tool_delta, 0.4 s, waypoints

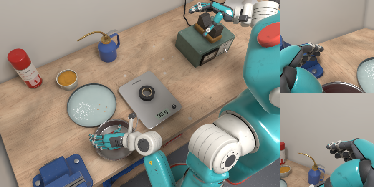R 170 452 499, -79 57 -23, -49 -35 80, 63, tips 10 -8 81, 14 69 82, 3 70 83, -8 70 80, -19 69 68. L -95 692 272, -41 65 64, 89 14 43, 63, tips 10 16 76, 14 -79 77, 3 -79 77, -8 -80 75, -19 -77 61. Camera 1702, 2 86 51, 100 -2 0

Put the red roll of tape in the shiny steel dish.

R500500500 L519483486500500500500t500500500i500499500m500499500r500501500l500500500
